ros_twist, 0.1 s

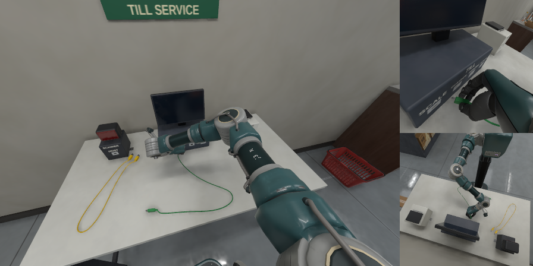R 632 -96 66, 32 1 -95, 22 -97 6, 5, tips 14 36 125, 24 55 126, 6 58 125, -10 40 60, -21 40 54. Base. Camera 132 -34 647, 68 -28 -68, -38 -92 0

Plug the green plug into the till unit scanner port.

twist: {linear: {x: -0.004, y: 0.001, z: 0.002}, angular: {x: 0.06, y: 0.03, z: 0.00}}
gripper: {position: 0.000}
thumb: {thumb_x: 0.000, thumb_y: 0.000, thumb_z: 0.000}
index: {index_x: 0.000, index_y: 0.000, index_z: 0.000}
middle: {middle_x: 0.000, middle_y: 0.000, middle_z: 0.000}
ring: {ring_x: 0.000, ring_y: 0.000, ring_z: 0.000}
little: {little_x: 0.000, little_y: 0.000, little_z: 0.000}
cmd_vel: {linear: {x: 0.000, y: 0.000}, angular: {z: 0.00}}
